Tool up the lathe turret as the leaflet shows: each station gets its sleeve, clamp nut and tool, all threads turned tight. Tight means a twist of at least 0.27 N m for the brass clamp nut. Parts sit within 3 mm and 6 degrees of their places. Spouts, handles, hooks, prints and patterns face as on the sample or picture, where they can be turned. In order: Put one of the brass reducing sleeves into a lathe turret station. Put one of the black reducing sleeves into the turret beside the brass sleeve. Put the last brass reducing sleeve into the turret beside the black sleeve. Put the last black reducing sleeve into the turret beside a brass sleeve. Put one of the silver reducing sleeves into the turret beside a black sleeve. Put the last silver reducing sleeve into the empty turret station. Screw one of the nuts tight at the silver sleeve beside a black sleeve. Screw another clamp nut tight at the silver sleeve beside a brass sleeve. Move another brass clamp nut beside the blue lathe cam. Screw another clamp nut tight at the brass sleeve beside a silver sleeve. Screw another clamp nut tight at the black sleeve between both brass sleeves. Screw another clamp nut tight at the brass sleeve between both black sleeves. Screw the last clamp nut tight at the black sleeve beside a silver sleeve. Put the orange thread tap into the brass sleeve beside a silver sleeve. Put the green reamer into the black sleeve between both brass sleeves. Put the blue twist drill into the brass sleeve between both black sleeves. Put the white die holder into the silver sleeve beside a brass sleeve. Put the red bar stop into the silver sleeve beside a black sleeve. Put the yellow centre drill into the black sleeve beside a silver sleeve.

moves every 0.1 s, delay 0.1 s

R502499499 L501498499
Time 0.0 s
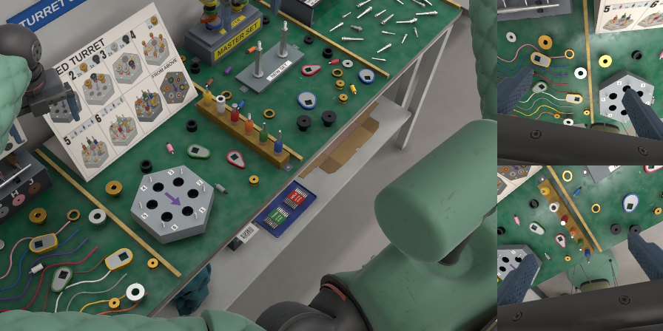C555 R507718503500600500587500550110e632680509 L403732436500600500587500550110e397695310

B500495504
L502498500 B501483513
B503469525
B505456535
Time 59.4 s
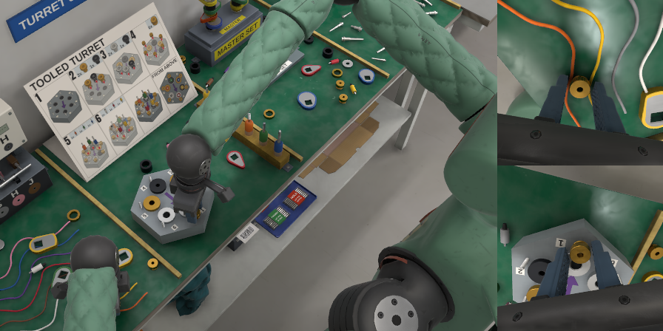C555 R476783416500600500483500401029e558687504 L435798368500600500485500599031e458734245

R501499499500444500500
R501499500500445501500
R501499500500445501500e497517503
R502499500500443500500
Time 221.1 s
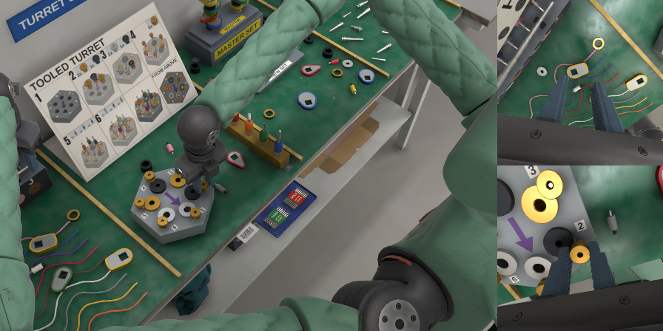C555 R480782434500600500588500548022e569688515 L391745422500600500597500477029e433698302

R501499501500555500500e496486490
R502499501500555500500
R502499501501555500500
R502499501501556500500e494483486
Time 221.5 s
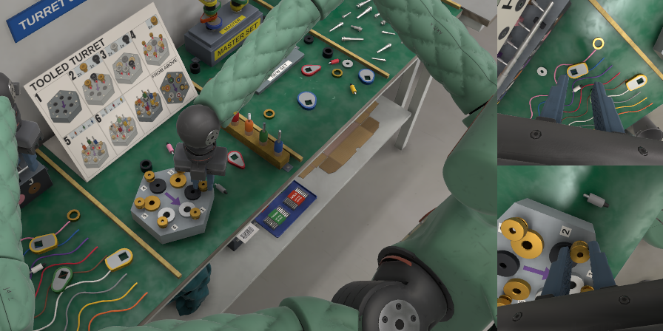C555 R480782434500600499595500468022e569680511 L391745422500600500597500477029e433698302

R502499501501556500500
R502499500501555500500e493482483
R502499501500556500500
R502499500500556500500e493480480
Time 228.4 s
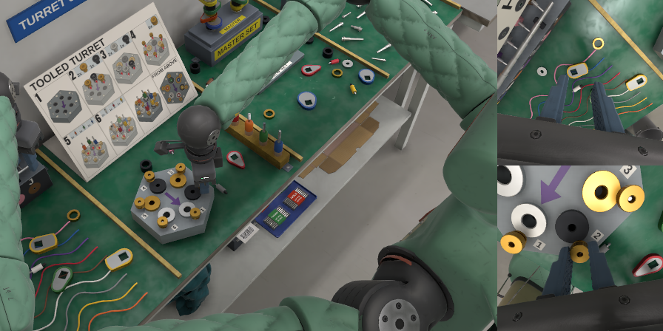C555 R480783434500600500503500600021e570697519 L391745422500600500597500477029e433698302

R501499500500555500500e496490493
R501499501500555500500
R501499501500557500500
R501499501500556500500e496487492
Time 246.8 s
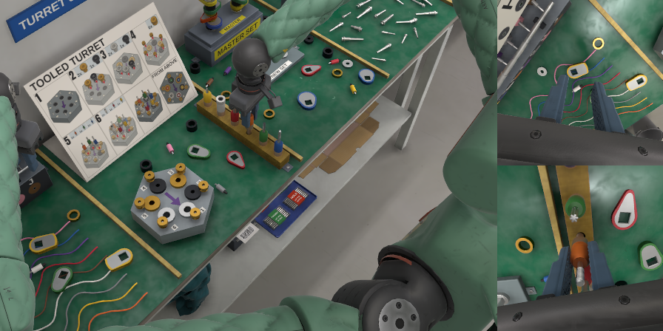C555 R507778483500600500443500418020e610662525 L391745422500600500597500477029e433698302

R486464484500489500500e488494492
R476469474500487500500e475496487
R470478467500486500500e464501485
R467484465500486500500e459506484
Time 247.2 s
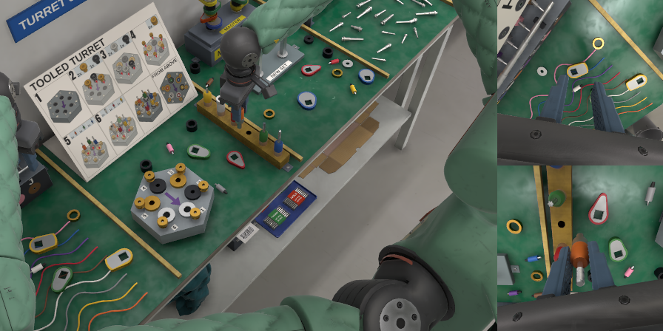C555 R499767475500600501457500410020e607658521 L391745421500600500597500477029e433698302

R466486464499487500500e458507483
R467488463499487500500
R466489462500487501500
R467491463500487501500
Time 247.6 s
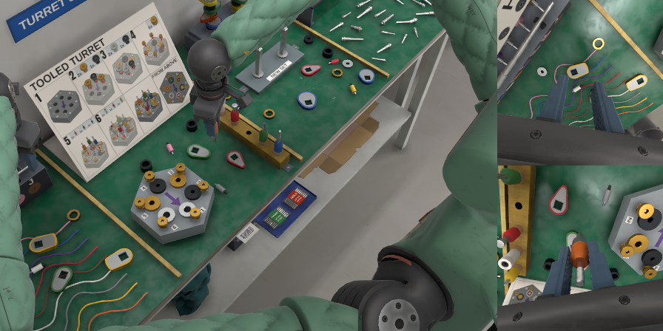C555 R484762459501600500476500403020e591659514 L391745422500600500597500477029e433698302

R467492463500487501500
R466493463500487501500e457514476
R466495463500487500500e457514474
R466497463500487500500e457517473
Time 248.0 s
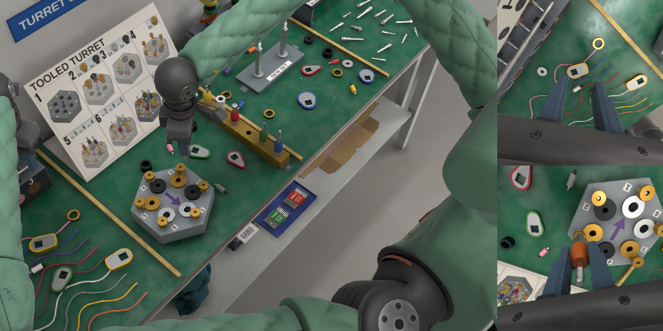C555 R469760443500600500495500400020e575662504 L391745422500600500597500477029e433698302

R466500463500487501500e457521472
R469508466500487501500e460525474
R473516470500487501500e463527477
R484522482500490501500e473526487
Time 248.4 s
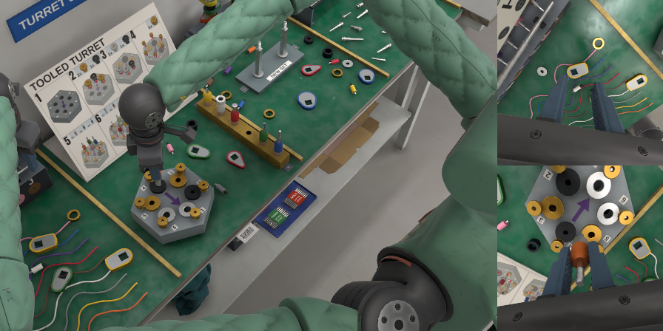C555 R452764426500600500517500402020e556670491 L391745422500600500597500477029e433698302

R495523494500493501500e483523496
R501515500e490518500
R502504501e493511499
Re494507498
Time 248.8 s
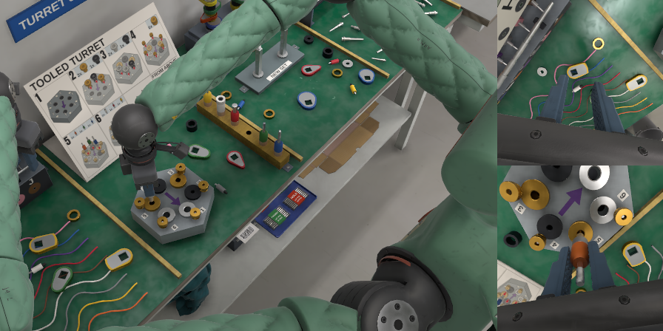C555 R451771425500600500524500403020e552675490 L391745422500600500597500477029e433698302

hold
hold
R501501500
R501503500499500500500
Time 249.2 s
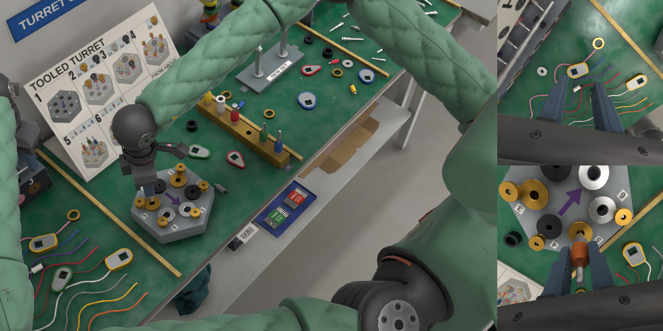C555 R451771425500600500523501403020e552675490 L391745421500600500597500477029e433698302

R501504500
R501504500
R501506499
R502509499
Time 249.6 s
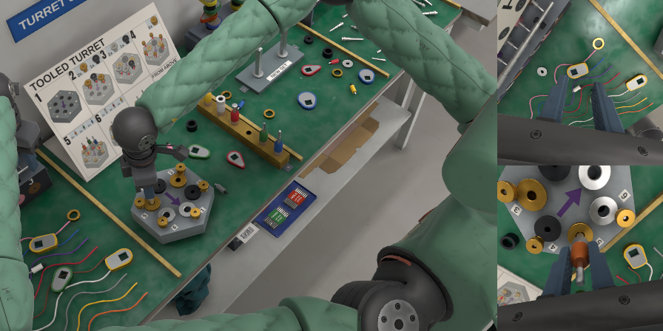C555 R451773425500600500523500403020e552676490 L391745422500600500597500477029e433697302

R502510500
R501509500
R501507500
R501504500
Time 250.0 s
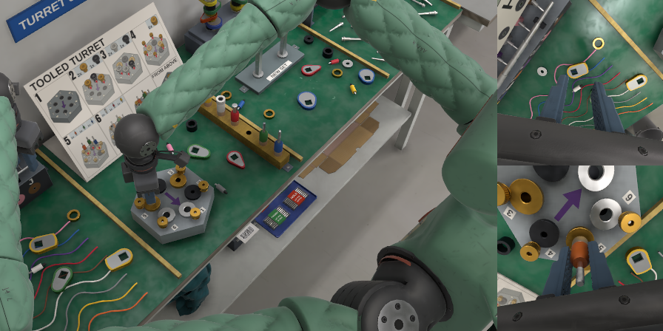C555 R451779425500600500523500403020e551679491 L391745422500600500597500477029e433698302

hold
R502499500
hold
hold
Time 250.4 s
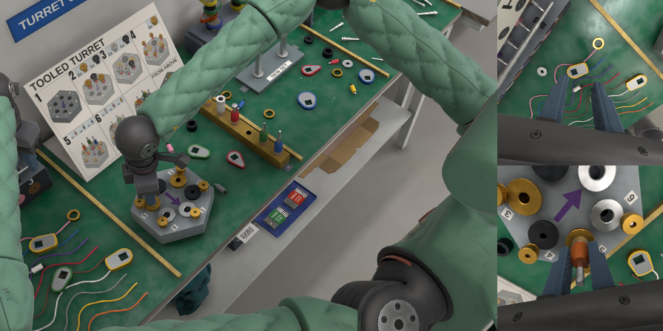C555 R451780425500600500523500403020e550680491 L391745422500600500597500477029e433697302

R501499500500500500511
hold
hold
hold
R501496499
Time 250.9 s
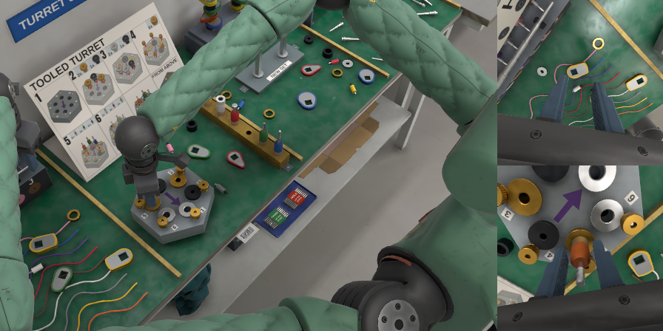C555 R451780425500600500523500403031e550680491 L391745422500600500597500477029e433698302

R502484499
R502469500
R503456502500498500500e505487497
R506450505500496500500e509484500
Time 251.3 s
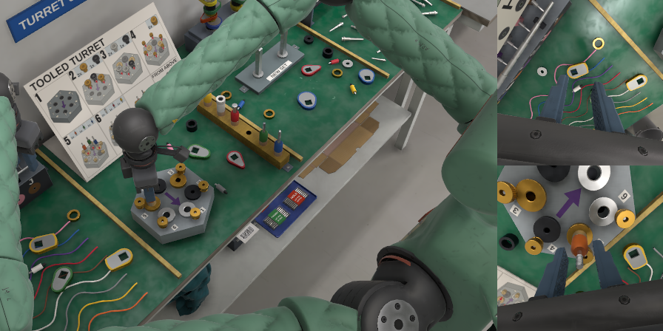C555 R451769425500600500524500403031e553674491 L391745422500600500597500477029e433698302

R520457514500492500500e518487513
R534472525500490500500e527493526
R543483533500488500500e533497533
R545491534500488499500e534501534
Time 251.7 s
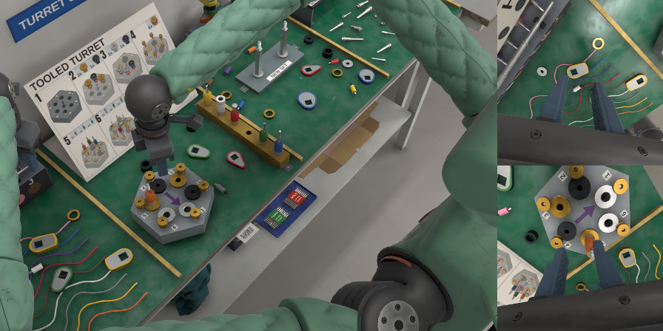C555 R460756432499600500535500406031e562668497 L391745422500600500597500477029e433698302

R546496535500488499500e536504535
R546498534500488500500e537506534
R545500533500488500500e537508532
R546502534500488499500e539510531
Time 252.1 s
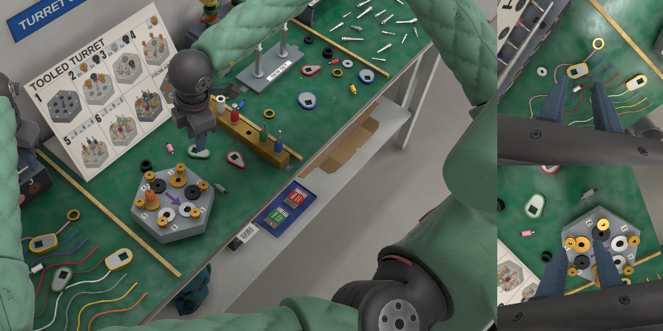C555 R480754447499600500552500414031e580667512 L391745422500600500597500477029e433698302

R545504534500488499500e539512529
R546505535500488499500e542513529
R545506533500488500500e541515527
R544509532500488500500e540516524
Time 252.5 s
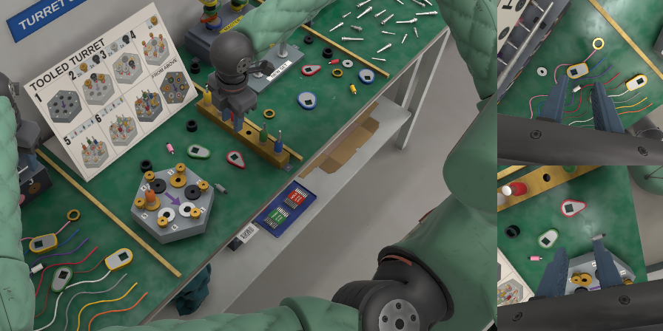C555 R499757462500600500566500425031e601669525 L391745422500600500597500477029e433698302

R542517531500488499500e538519523
R536524527500489499500
R522528516500492500500
R510528507501494500500
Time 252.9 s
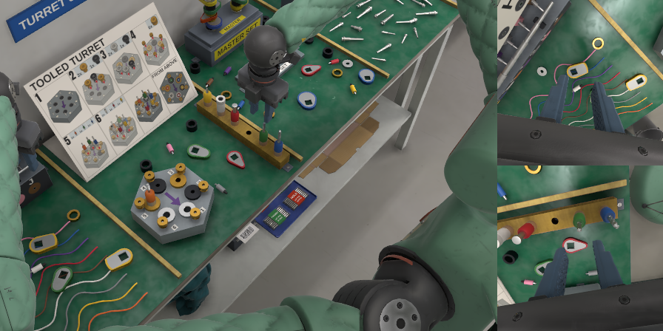C555 R515767474500600499579500438031e621678536 L391745422500600500597500477029e433698302

R503518501
hold
R501498499500500500500
hold
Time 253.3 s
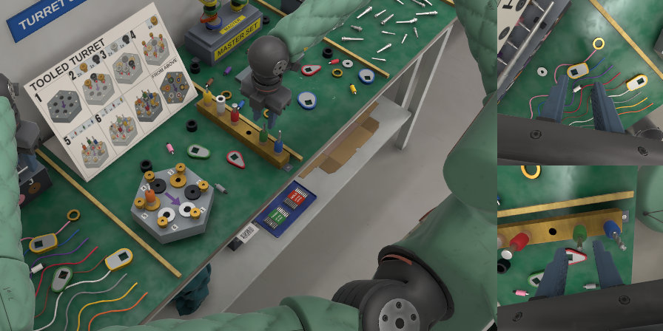C555 R516772475500600500580500440031e620681537 L391745422500600500597500477029e433698302

R501500500
R501507501
R501514501e493509502
R502517500e492511502
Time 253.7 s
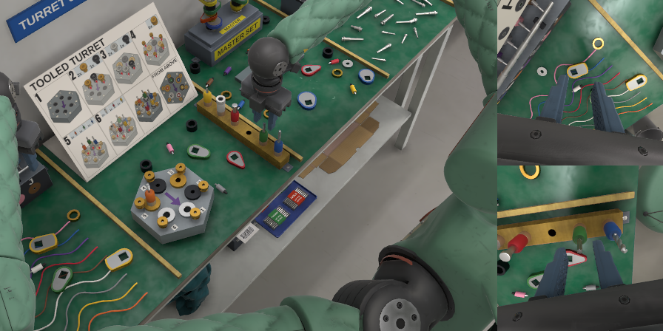C555 R516774475500600500580500440031e619681537 L391745422500600500597500477029e433698302

R502518500e492512503
R502518500e491513503
R501517500e490513502
R501516500e492511502
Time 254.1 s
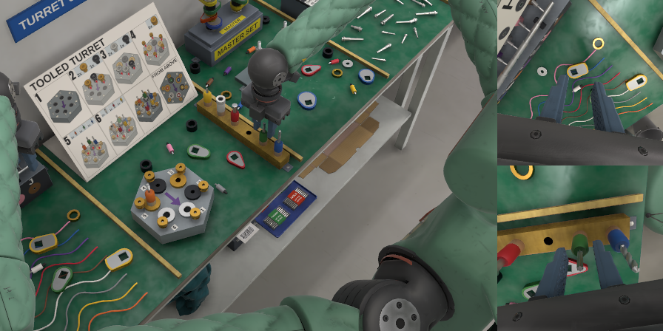C555 R516782475500600500580500440031e617685538 L391745422500600500597500477029e433698302

R501513500
R501506500
R501501499
hold
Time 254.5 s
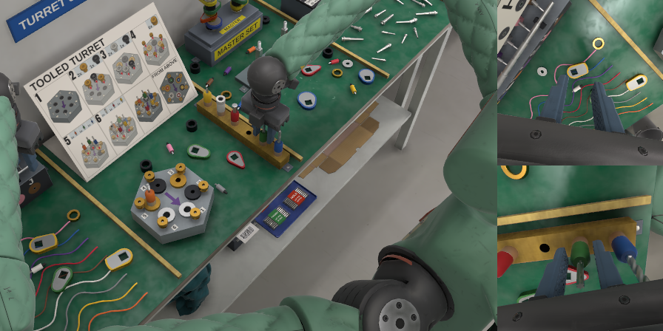C555 R516787475500600500580500440031e615687539 L391745422500600500597500477029e433698302

hold
R501498500499500500468
hold
hold
R502499500
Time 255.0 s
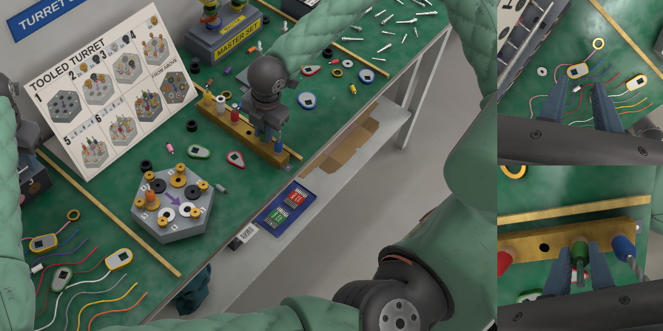C555 R516787475500600499580499440021e616688539 L391745422500600500597500477029e433698302

R502498500
R501491500
R501482500
R501474500
R499470499501498500500
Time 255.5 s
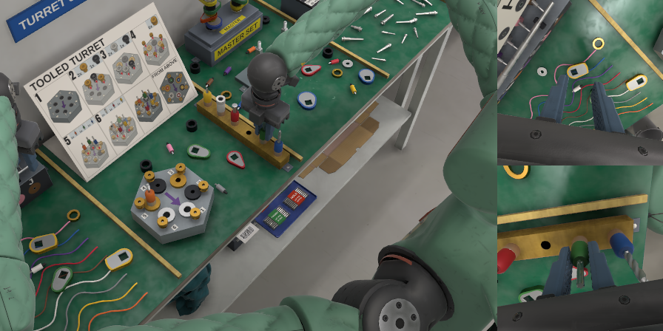C555 R516784475500600499580499440020e617686539 L391745422500600500597500477029e433698302

R490465493500496500500e491486492
R480464487500495500500
R468469480500494500500
R462478476500494501500
